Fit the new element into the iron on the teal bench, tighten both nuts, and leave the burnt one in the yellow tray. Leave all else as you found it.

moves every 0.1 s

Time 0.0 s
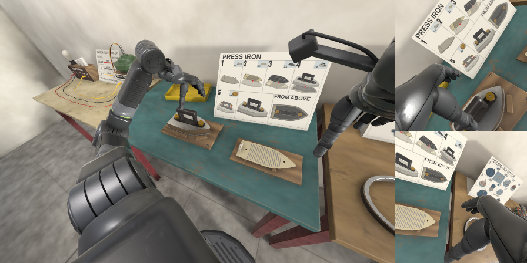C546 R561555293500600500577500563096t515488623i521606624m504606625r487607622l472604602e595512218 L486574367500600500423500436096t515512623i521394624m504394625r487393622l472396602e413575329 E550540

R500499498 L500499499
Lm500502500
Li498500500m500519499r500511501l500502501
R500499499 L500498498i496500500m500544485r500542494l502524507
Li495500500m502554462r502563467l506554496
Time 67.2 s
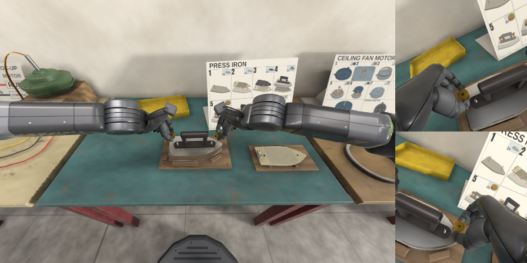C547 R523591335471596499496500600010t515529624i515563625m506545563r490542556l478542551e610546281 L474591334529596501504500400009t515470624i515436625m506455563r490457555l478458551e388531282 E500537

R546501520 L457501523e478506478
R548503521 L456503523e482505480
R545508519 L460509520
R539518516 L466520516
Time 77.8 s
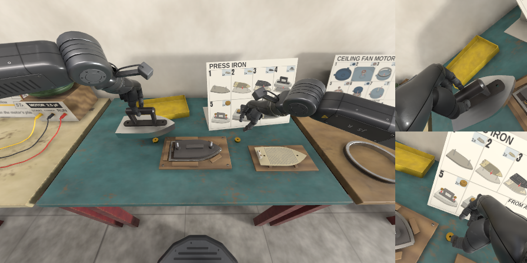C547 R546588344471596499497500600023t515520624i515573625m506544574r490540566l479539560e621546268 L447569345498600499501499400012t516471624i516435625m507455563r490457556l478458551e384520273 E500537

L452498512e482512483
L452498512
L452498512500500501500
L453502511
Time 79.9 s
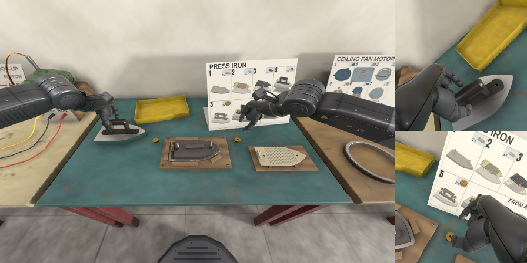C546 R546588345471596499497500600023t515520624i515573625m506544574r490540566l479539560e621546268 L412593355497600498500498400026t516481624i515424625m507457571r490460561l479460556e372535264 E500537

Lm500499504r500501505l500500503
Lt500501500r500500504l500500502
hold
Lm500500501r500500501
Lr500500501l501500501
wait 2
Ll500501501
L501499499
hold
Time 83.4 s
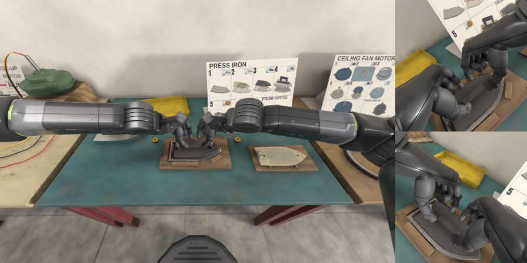C547 R504596331468594489467500594020t515523625i515572626m506543574r490540566l478539560e603549287 L491596330533594490472500404020t515477624i516429625m506457574r491460566l479461560e394534288 E500537

R500499499
hold
hold
R500505499 L499505499
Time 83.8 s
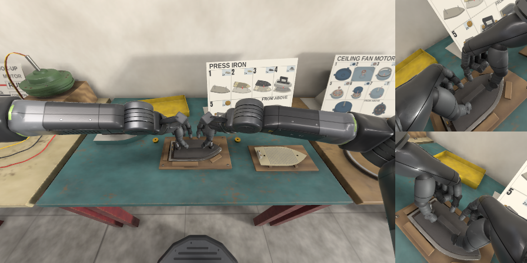C547 R504596331468594489467500594020t515523625i515572626m506543574r490540566l478539560e603550287 L491596330533594490472500404020t515477624i516429625m506457574r491460566l479461560e394534288 E500537

R500512498499500500500 L499512499
R500517498 L499517498500501500500
R501516499 L500517499
R501513499 L500514499
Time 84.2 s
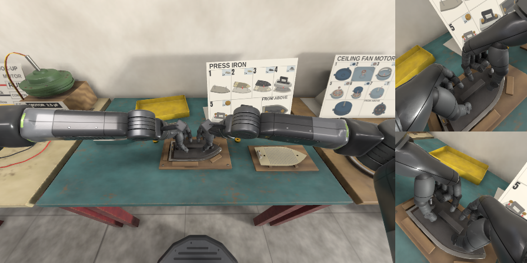C547 R504603330468594488467501594020t515523625i515572626m506543574r490540566l478539560e603553287 L491603330533594490471500404020t515477624i516429625m506457574r491460566l479461560e394538289 E500537

R500509499 L500509499
R500504499 L500504498
R500502498
Rt501500500
hold
Ri500499500 Lt499502500i499500500
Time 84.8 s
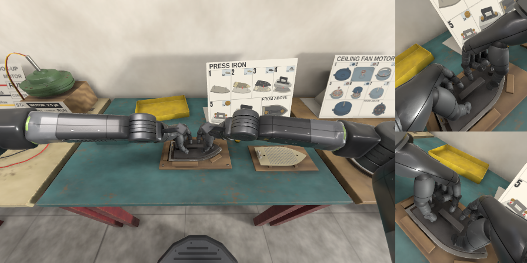C547 R504604331468594488467500594020t515523625i515572626m506543574r490540566l478539560e603554288 L491604330533594490471500404019t515477624i516429625m506457574r491460566l479461560e394540289 E500537

Rt500506500i500494500 Lt499496500i499505500
hold
Ri500493500 Lt500496500i500505500
Rt499506500i500493500 Lt500496500i500506500
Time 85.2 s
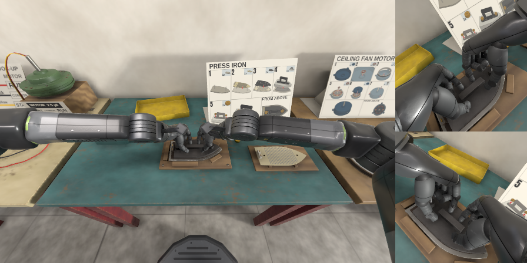C547 R504604331468594489467500594013t515528625i515567626m506543574r490540566l478539560e603554288 L491604330533594490471500404014t515474624i515432626m506457574r491460566l479461560e394540289 E500537

Ri500493500 Lt500496500i500506500
Rt500505499i501492499 Lt500496500i501506500
Rt500506499i501496499 Lt500496500i501507499
Rt500505500i500497499 Lt500496500i501507499
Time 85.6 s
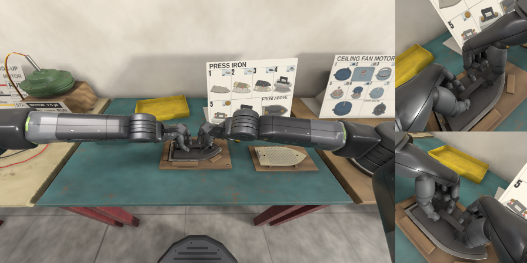C547 R504604331468594489467500594006t515532624i516562626m506543574r490540566l478539560e603554287 L491604330533594490471500404007t516469624i516438626m506457574r491460566l479461560e394540289 E500537

Rt500505499i501491498 Li500502499
Rt501515494i503480493m500500497r500500498l501501498 Lt499496500
Rt502526489i505469487r500500497 Lt500495499i501508498
Rt503528487i506468484m500500497r500500497l501501497 Lt501484494i503520493m500500498r500500498l500500498
Rt502529487m500500497r500500497 L500501499t502474489i505529487m500500497r500500497l500500497
Rm500500497r500500497l501500498 Lt502471487i506531485m500500497
R500501498499500500500i506469485m500500497r500500497l500500498 Lm500500497r500500497l501500497
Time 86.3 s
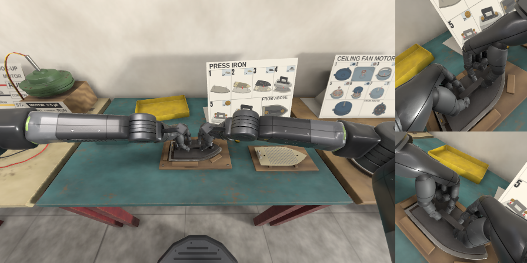C547 R504604331468594489467500594003t516534624i516560625m506544570r490540561l479540556e603554287 L491604330533594490471500404003t517466624i516440625m506456571r491460563l479461557e394540289 E500537

Rm500500497r500500497l500500498 Lm500500497r500500497
Lm500500497l501499498
Rm500500497r500501497l500501498 Lm500500497r499500497l500500498
R500498497 L500497498
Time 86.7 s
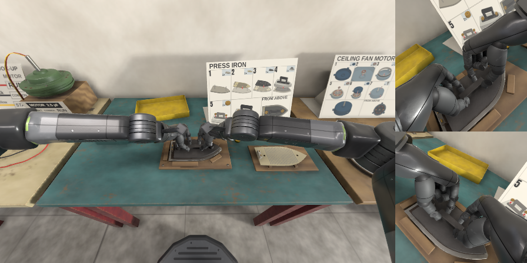C547 R504604331467594489467500595003t516534624i516560626m506544566r490541558l479540553e603554287 L491604330533594490471500404003t517466624i516440625m506456568r491460560l479461554e394540289 E500537

R501492497m500500497l500501498 L500491498m500500497r500499497l500500498
R500484498 L500483499e500487498
R500477499m500501498r500501499l500501499 L500476499m500500497r500499498l500499499
R500475498 L500472499
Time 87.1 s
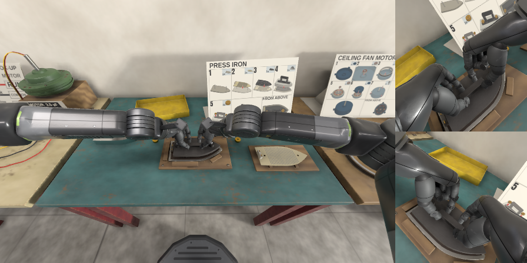C547 R504599330468594488467501595003t516534624i516560626m506544563r490541557l478541552e603552287 L491599330533594490471500404003t517466624i516440625m506456565r490459557l479460552e394536288 E500537

R501475499 L500473499
R500476499 L500475500m500499499r499499499l500499499
R500479499 L499478500
R500483499 L499483499
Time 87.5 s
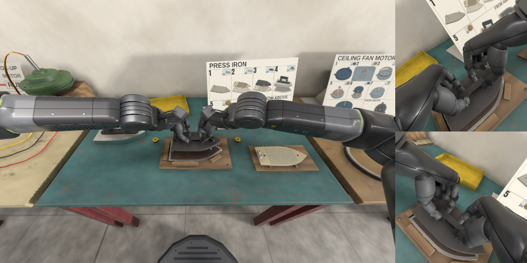C547 R504591330468594488467501595003t516534624i516560626m506545563r490542556l478542551e603547287 L491590330533594490471500404003t517466624i516440625m506455563r490458556l478459551e393531287 E500537

R501490499 L500489499r500498499l500499499
R501496499
hold
hold
